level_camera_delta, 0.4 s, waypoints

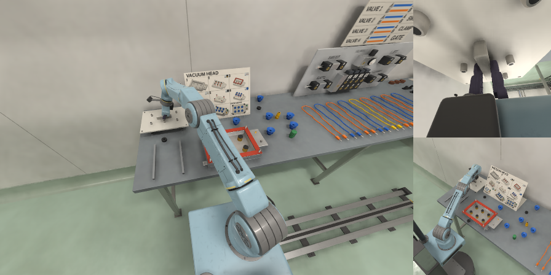R -266 553 673, -34 94 -7, 21 0 -98, 13. Base. Camera 624, 0 75 66, 100 0 0

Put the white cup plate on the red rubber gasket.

R543465387500500500487 B500500500
